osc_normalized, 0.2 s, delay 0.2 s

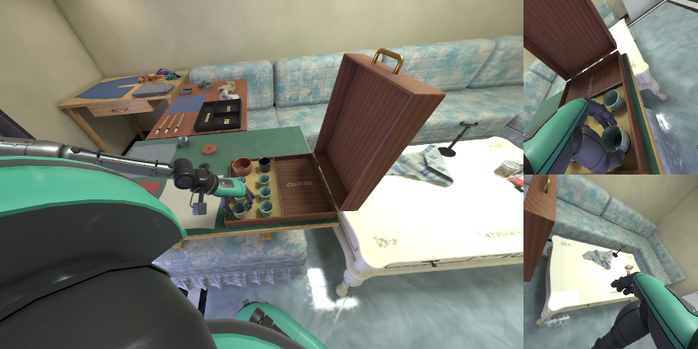R 438 -235 1173, 0 0 -100, 100 0 0, 96, tips 15 -12 123, 21 106 124, 4 106 125, -13 107 122, -28 104 102. L 324 320 815, 0 -1 -100, -83 56 0, 39, tips 15 -18 124, 23 -71 126, 6 -73 126, -10 -42 56, -22 -41 51. Base. Head 35 40. Camera 123 49 1298, 54 44 -72, 57 -82 -7

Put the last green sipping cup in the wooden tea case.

[0.000, 0.000, 0.000, 0.000, 0.000, 0.000, -1.00, 0.000, 0.000, 0.000, 0.000, 0.000, 0.000, 0.000, 0.000, 0.000, 0.000, 0.000, 0.000, 0.000, 0.000, 0.000, 0.001, 0.002, -0.003, 0.000, 0.000, 0.000, 0.30, -0.009, 0.084, 0.013, 0.006, -0.039, 0.008, 0.001, -0.048, 0.013, 0.000, 0.000, 0.000, 0.000, 0.000, 0.000, 0.000, 0.000, 0.000, 0.000, 0.000]
